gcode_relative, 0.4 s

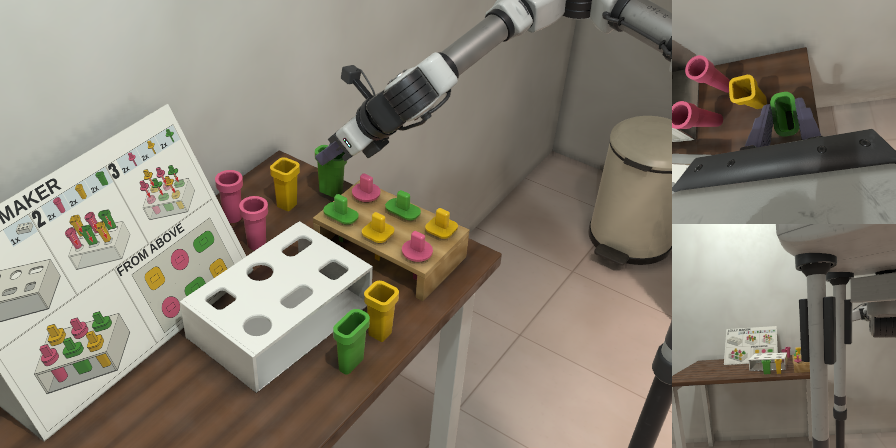R 634 519 101, 56 38 -74, 56 -83 0, 32. Base. Camera -527 980 998, 71 -29 -65, -38 -92 -1

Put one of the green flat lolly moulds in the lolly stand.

G91 G1 X-20.1 Y15.4 Z50.4 A0.0 B0.0 C12.2 S19.0
